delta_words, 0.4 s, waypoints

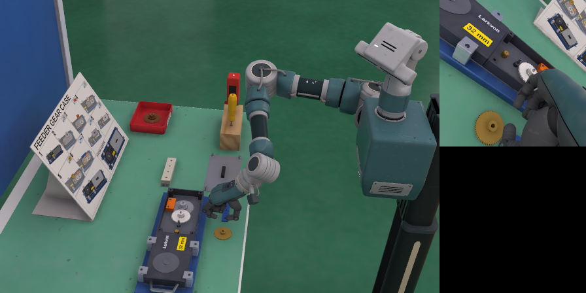R 40 1182 1204, -1 100 -1, -99 -1 11, 13, tips 17 27 106, 17 67 108, 7 44 74, -10 40 66, -21 39 59. Base. Camera 1236, 2 60 80, 100 -3 0

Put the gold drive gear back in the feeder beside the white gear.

R right 4 down 56 near 1 tipaway 0 open 1t500500500i500500500m500501499r500500500l499500499 B500500500
